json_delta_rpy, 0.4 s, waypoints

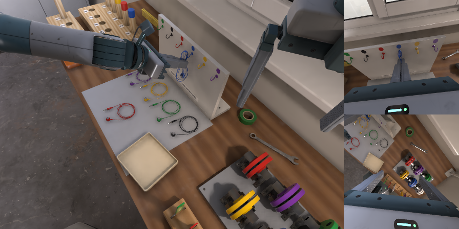R 544 -437 1090, 0 0 -100, 0 -100 0, 128. L 788 -196 919, 69 -52 -50, -61 -80 0, 1. Camera 291 -317 1353, 55 16 -82, 33 -94 4

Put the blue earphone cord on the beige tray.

{"right": {"position": {"x": -0.1, "y": 0.1, "z": 0.1}, "rotation": {"roll": -0.1, "pitch": -0.1, "yaw": 0.0}}, "left": {"position": {"x": -32.4, "y": 24.0, "z": 5.0}, "rotation": {"roll": -0.1, "pitch": 0.0, "yaw": -0.1}, "grip": 0.00}}
